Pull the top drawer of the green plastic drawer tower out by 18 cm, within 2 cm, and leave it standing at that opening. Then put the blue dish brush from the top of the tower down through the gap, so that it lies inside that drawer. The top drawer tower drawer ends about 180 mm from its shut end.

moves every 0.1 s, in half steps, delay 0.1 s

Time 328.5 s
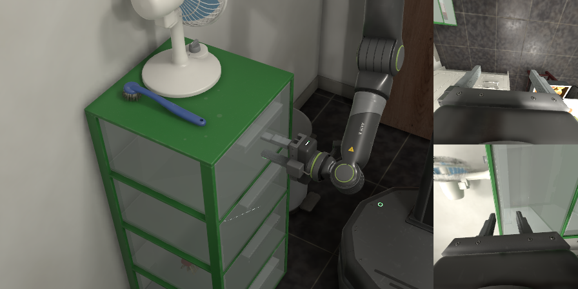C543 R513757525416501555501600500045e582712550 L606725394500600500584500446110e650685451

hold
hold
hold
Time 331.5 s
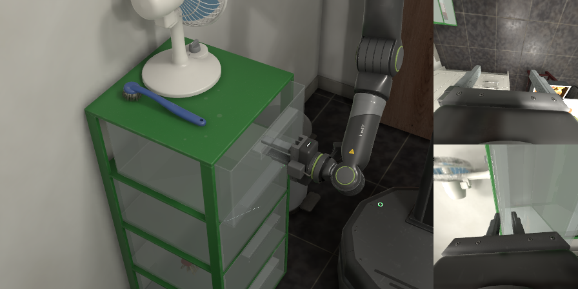C543 R514757525416499555499600501024e581712549 L606725394500600500584500446110e650685451

hold
hold
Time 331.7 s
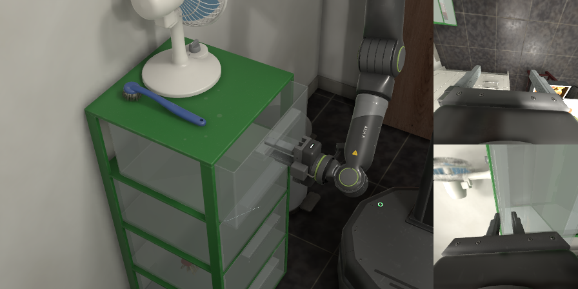C543 R516757524416499555499600501024e582712548 L606725394500600500584500446110e650685451

hold
R501498501500500500500
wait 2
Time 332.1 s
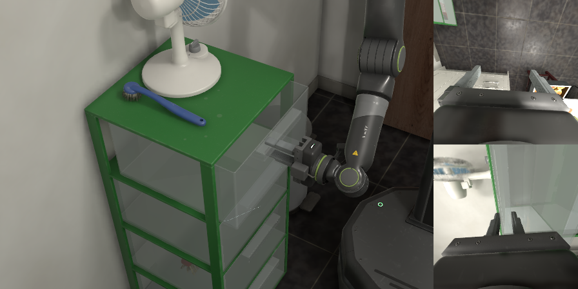C543 R516757524416499555499600501024e582712548 L606725394500600500584500446110e650685451

hold
R501498501500500500540
R501498501500500500540 L503500503
R501498501500500500540
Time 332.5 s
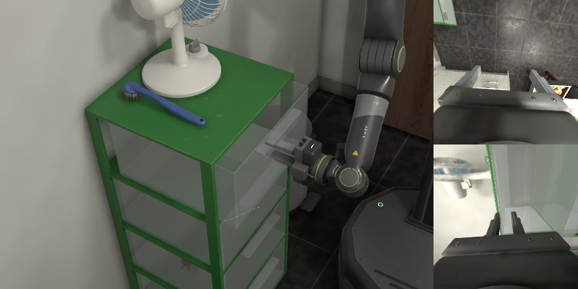C543 R516757524416499555499600501024e582712548 L605725394500600500584500446110e650685451

R501498501500500500540 L501498501
R501498501500500500540
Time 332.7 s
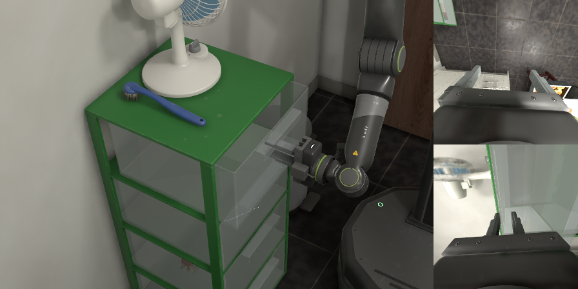C543 R516757524416499555499600501024e582712548 L606725394500600500584500446110e650685451

R500498503500500500540
hold
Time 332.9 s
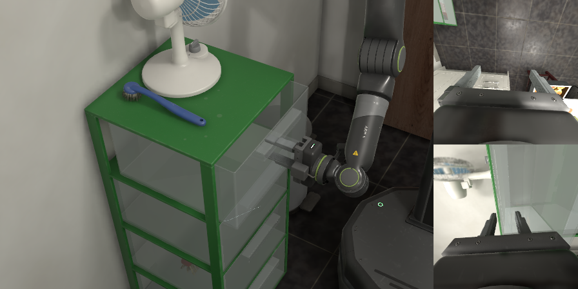C543 R516757524416499555499600501048e582712548 L606725394500600500584500446110e650685451

hold
hold
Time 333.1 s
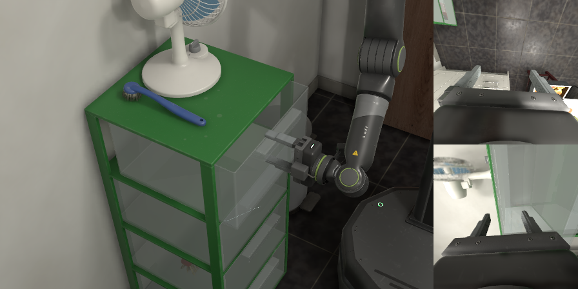C543 R516757524416499555499600501073e582712548 L606725394500600500584500446110e650685451

hold
R501500501497500497500
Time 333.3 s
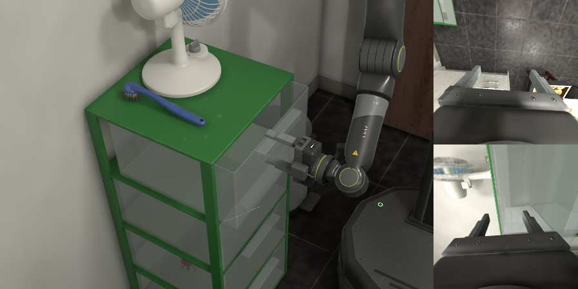C543 R516757524416499555499600501073e582712548 L606725394500600500584500446110e650685451

R506502500492500488500
R507502499487500479500
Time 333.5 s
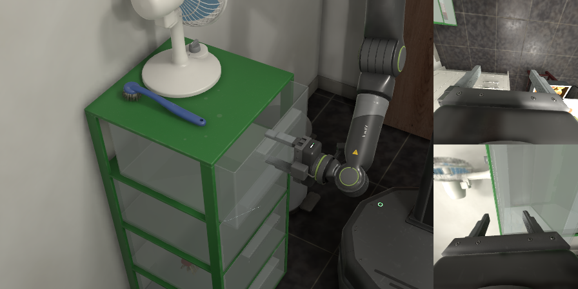C543 R516757524416502555502600499073e583712548 L606725394500600500584500446110e650685451

R506500500483500475500
R503498500480498472500
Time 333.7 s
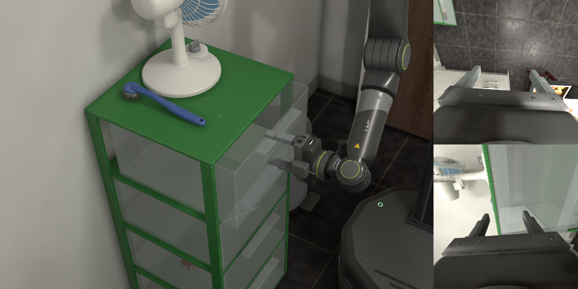C543 R516757524417513555511599493073e586713551 L606725394500600500584500446110e650685451

R503500500481498469500
R503500500481500469500
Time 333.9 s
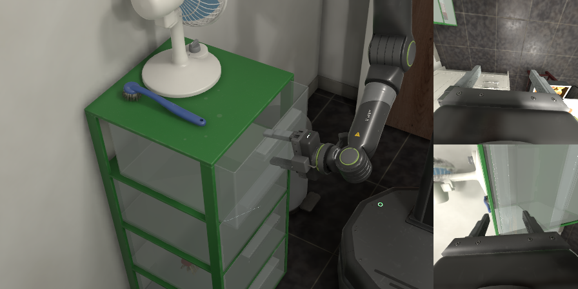C543 R517757523419526552522597486073e590713555 L606725394500600500584500446110e650685451

R503500500480500472500
R503500500480500472500
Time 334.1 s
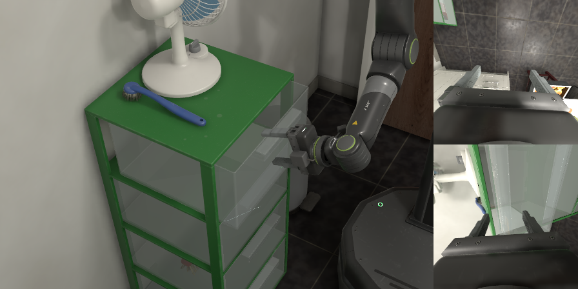C543 R517757523423540550533592478073e592714557 L606725394500600500584500446110e650685451

R503500500481500469500
R503500500481500469500
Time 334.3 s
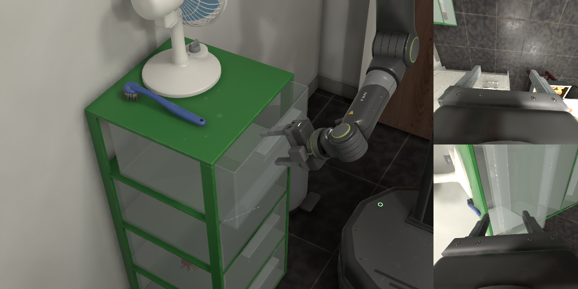C543 R517757523428552546543586472073e593714559 L606725394500600500584500446110e650685451

R501502501481500469500
R501500501481500469500
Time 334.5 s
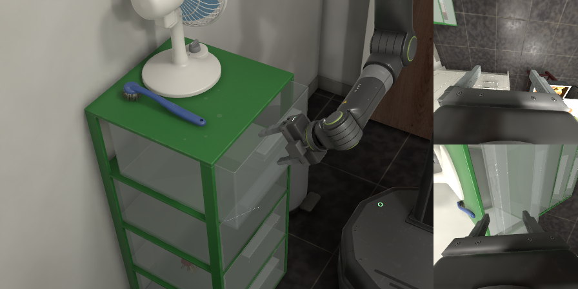C543 R518758523435564542553577465073e592715562 L606725394500600500584500446110e650685451

R501500501482500471500
R501502501480500472500
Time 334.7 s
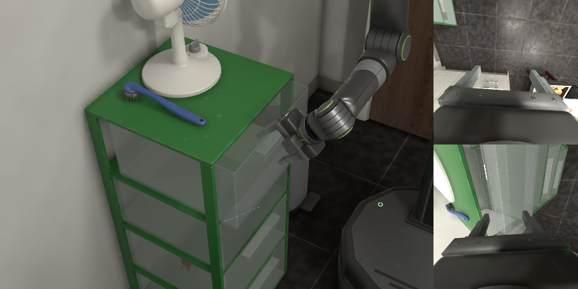C543 R518758523443574537562568460073e589715564 L606725394500600500584500446110e650685451

R503502500479500470500
R503502500481500469500
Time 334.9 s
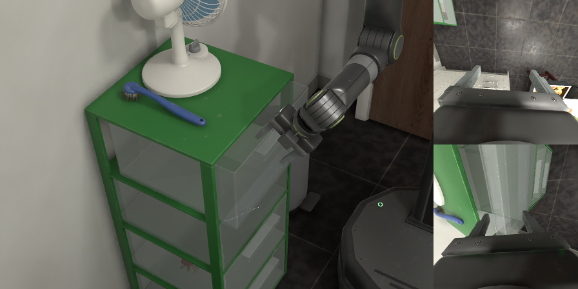C543 R518758522452582530569557455073e585716567 L606725394500600500584500446110e650685451

R501502501481500469500
R501502501481502469500
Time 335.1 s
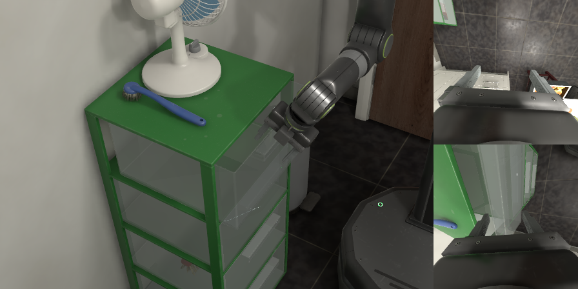C543 R518758522462589524575545452073e580716570 L606725394500600500584500446110e650685451

R501502501481502469500
R503502500481500469500
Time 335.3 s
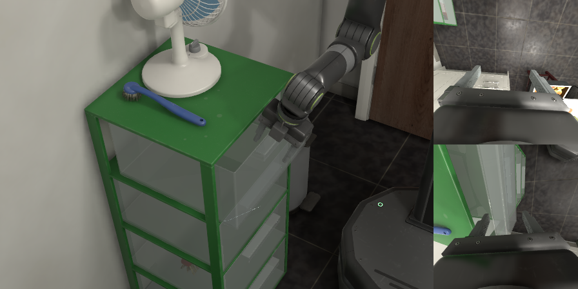C543 R518759522473595517579532448073e573716574 L605725394500600500584500446110e650685451

R503502500481500469500
R503502500480500472500
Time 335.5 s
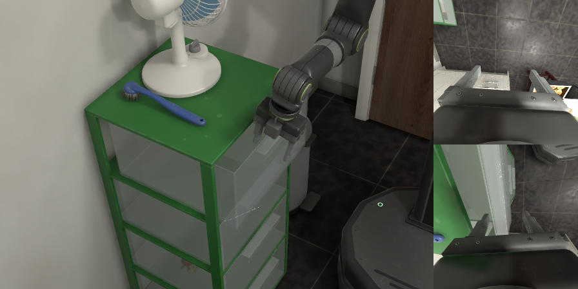C543 R518759522484598510582519446073e567715578 L605725394500600500584500446110e650685451

R506500498483500475500
R515500492488500481500
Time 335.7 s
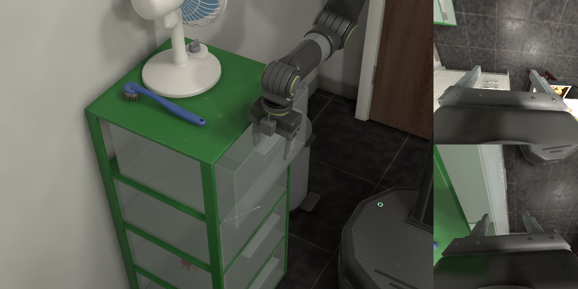C543 R518759522494600503584506446073e561713582 L605725394500600500584500446110e650685451

R529500482
R546500473
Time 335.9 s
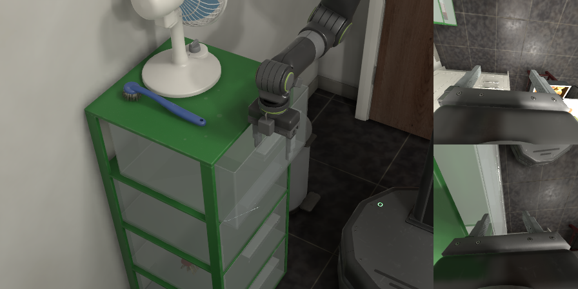C543 R520760521500600500584499445073e558712584 L605725394500600500584500446110e650685451

R560498465
R571498459
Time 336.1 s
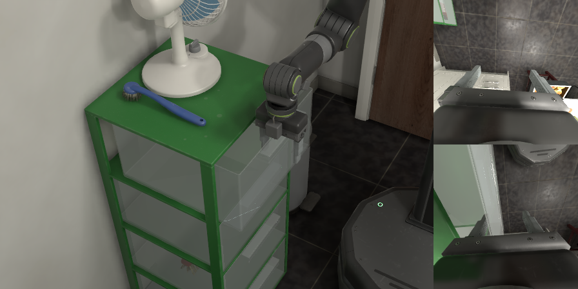C543 R525760518500600500584500445074e562713581 L605725394500600500584500446110e650685451

R577498454
R575498455
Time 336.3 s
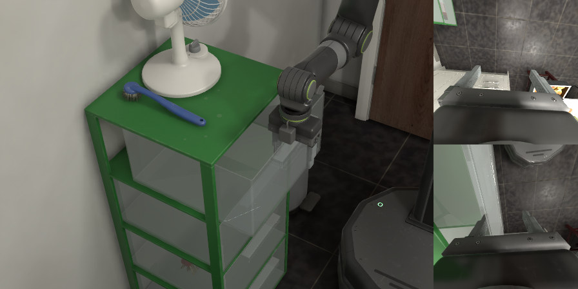C543 R533760513500600500584500445074e569715576 L605725394500600500584500446110e650685451

R565498462
R550498469
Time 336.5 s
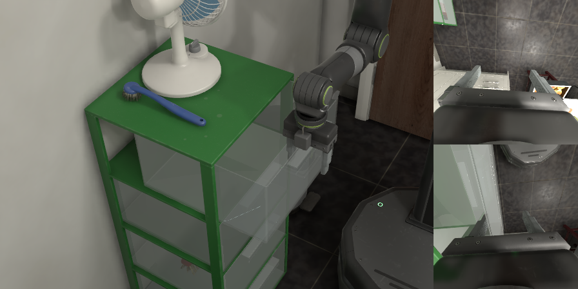C543 R540759508500600500584500445074e578716570 L605725394500600500584500446110e650685451

R535500480
R523500487
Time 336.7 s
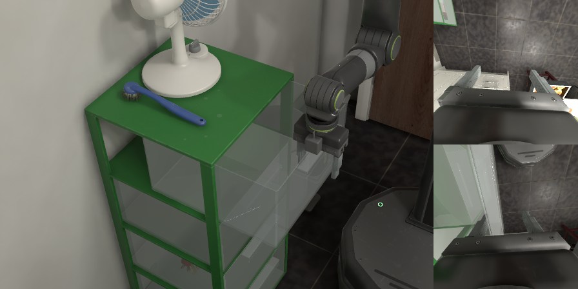C543 R545759505500600500584500445074e584716567 L606725394500600500584500446110e650685451

R516500491
R513500494
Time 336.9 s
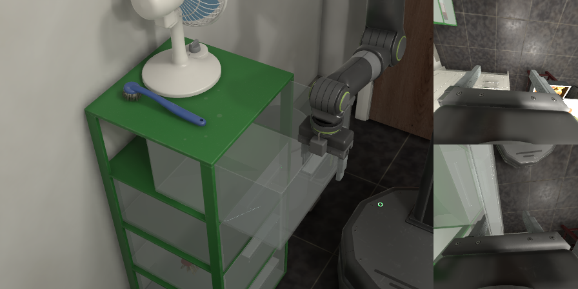C543 R547759504500600500584500445074e587715565 L606725394500600500584500446110e650685451

hold
hold
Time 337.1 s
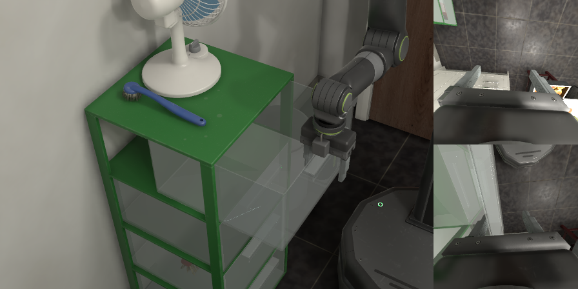C543 R548759503500600500584500445074e588715564 L606725394500600500584500446110e650685451

hold
R503496500 L500496503
R503484500e495486497 L501484501e497482497
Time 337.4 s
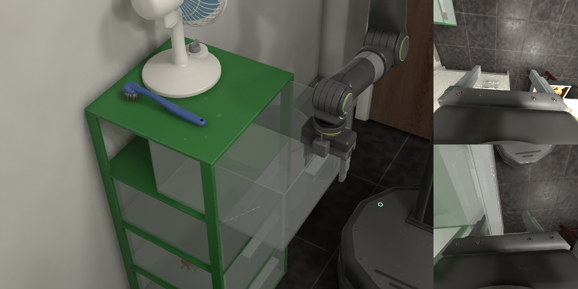C543 R548759503500600500584500445074e588715564 L606725394500600500584500446110e650685451

R503468500e495468497 L503466503e497464497
R501454501e495458497 L503454503e497454497
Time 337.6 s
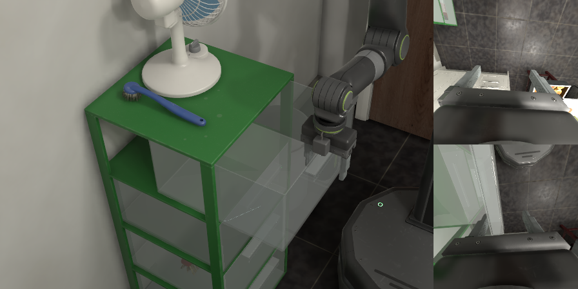C543 R548757503500600500584499445074e588714564 L605723394500600500584500446110e650684451

R501450504e495458497 L503450503e496452496
R500452503e495460497 L501450504e496452496
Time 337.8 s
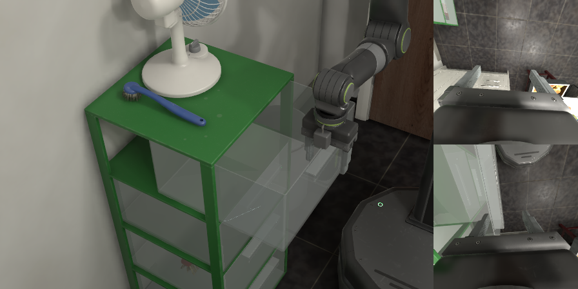C543 R548751503500600499584499445073e588709564 L606717394500600500584500446110e650679451

R501458501e495460497 L500458503e497454497
R501472501e496460498 L500472503e497458500
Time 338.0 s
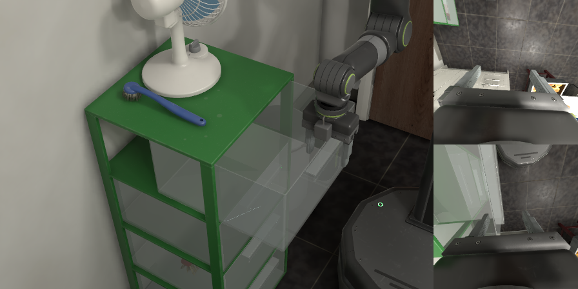C543 R548746503500600499584499445073e588705564 L606712394500600500584500446110e650674450

R500488503e494476500
R500498503
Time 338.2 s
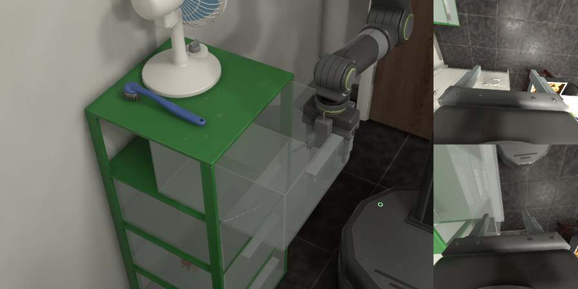C543 R548744503500600499584499445073e588700564 L605709394500600500584500446110e650670451

hold
hold
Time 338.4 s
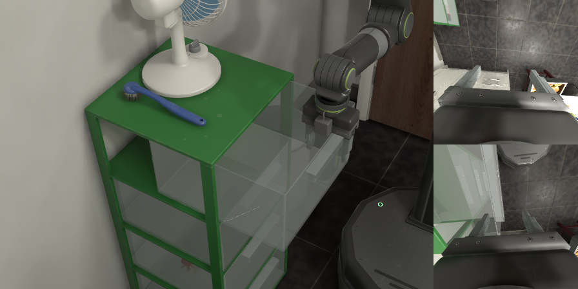C543 R548744503500600500584499445073e588699564 L606710394500600500584500446110e650669451

hold
R471488515499506501483
R443480529498514504500
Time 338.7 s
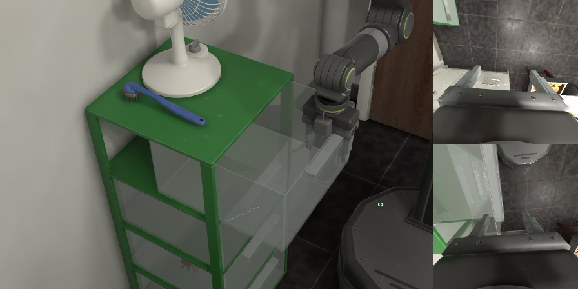C543 R548744503500600500584499445073e588700564 L605710394500600500584500446110e650670451

R433478533498522507500 L500496503
R436482530498530510500
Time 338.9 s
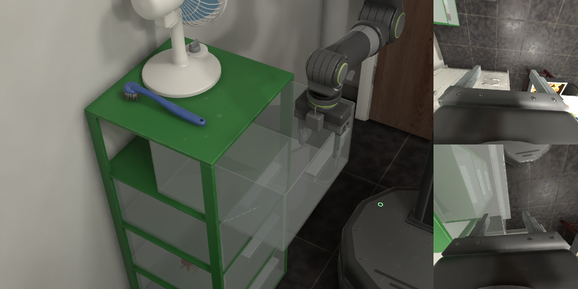C543 R542742506499600499581500441073e582700567 L606710394500600500584500446110e650670451

R440484529498534513500
R446484526498534513500
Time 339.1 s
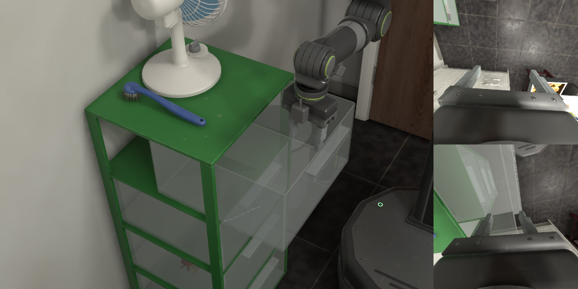C543 R535740509495600499573503432056e576700571 L605710394500600500584500446110e650669451

R449484527498534513500
R446486526498534513500
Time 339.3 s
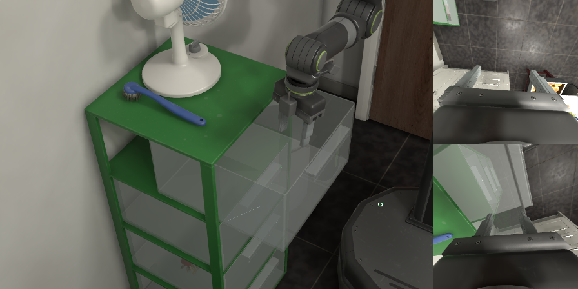C543 R528738512490600499564505423056e571700574 L605710394500600500584500446110e650669451

R446488526498532513500
R446488526496532511500
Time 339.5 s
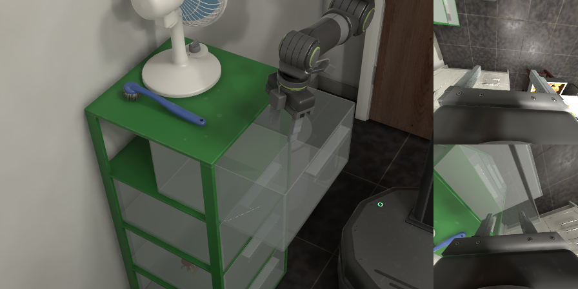C543 R522737515485599500552508415056e567699577 L606710394500600500584500446110e650669451

R444488528496534511500
R446488529498534513500
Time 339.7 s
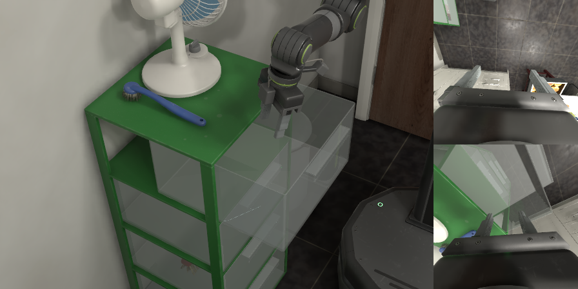C543 R516736518481598501541509409056e562698579 L605710394500600500584500446110e650669451

R447490528498534513500
R447490525498534513500
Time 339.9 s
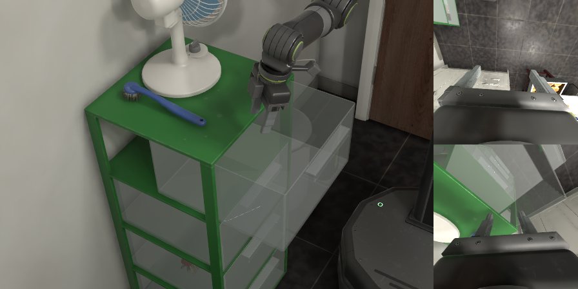C543 R510735521477597503528509404056e558697582 L605710394500600500584500446110e650669451

R446490526498532513500
R447490528498532513500
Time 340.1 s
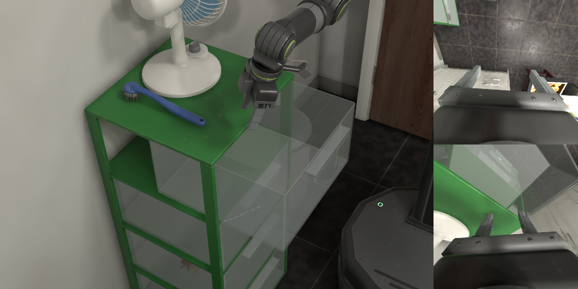C543 R504734524473596505514510402056e554695584 L605710394500600500584500446110e650669451

R447490528496534511500
R447490528496534511500
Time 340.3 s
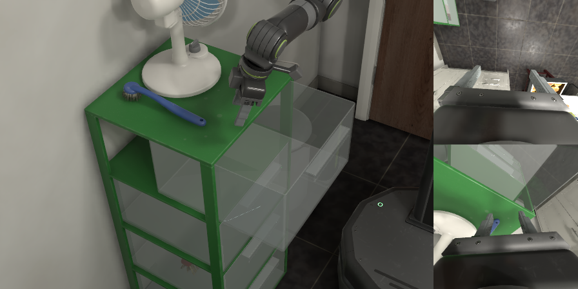C543 R498733527469595508501509400056e550694586 L605710394500600500584500446110e650669451

R447492528498532513500
R449494529499532511500
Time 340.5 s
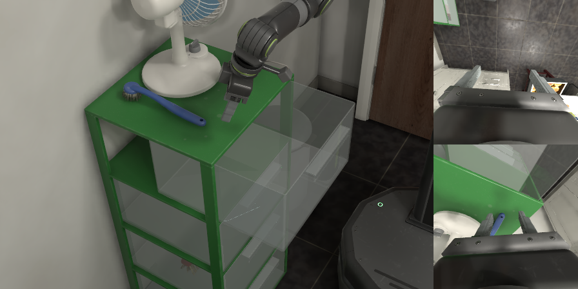C543 R491732530467594511488508401056e546691587 L605710394500600500584500446110e650669451

R449492529498534513500
R447492528498534513500
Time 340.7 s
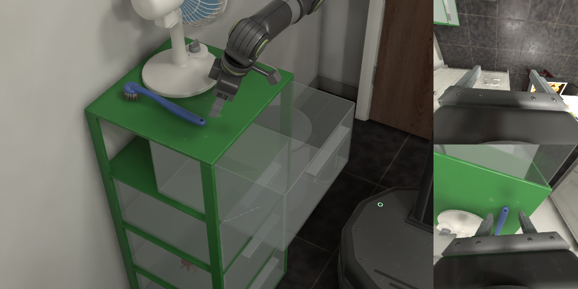C543 R485732533464592516475507403056e542690588 L605710394500600500584500446110e650669451

R446494529498532513500
R443494532496530511500
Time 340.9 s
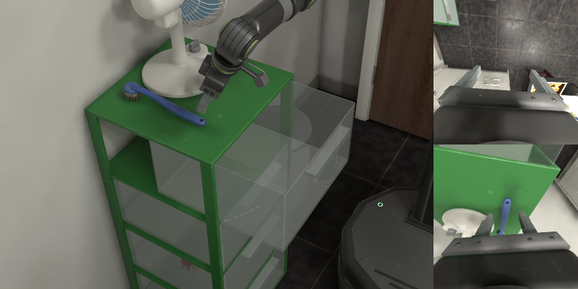C543 R479731536462590520462504408056e538688588 L605710394500600500584500446110e650669451

R440494532498524507500
R446496529500514506500
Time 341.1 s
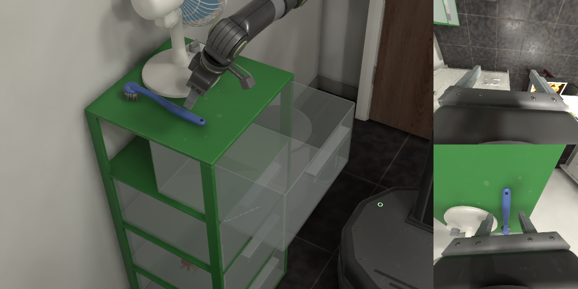C543 R472731540461589523451501413056e535685588 L605710394500600500584500446110e650669451

R471496518
R494496505
